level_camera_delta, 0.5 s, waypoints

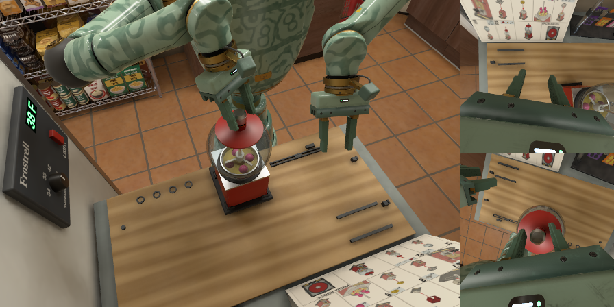R 6 449 386, 28 93 -25, -65 0 -76, 46. L 220 532 365, 4 82 -57, -100 0 -7, 46. Base. Camera 792, -3 84 55, 100 4 0

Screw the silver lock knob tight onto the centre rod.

R499466502512509512500 L500500500
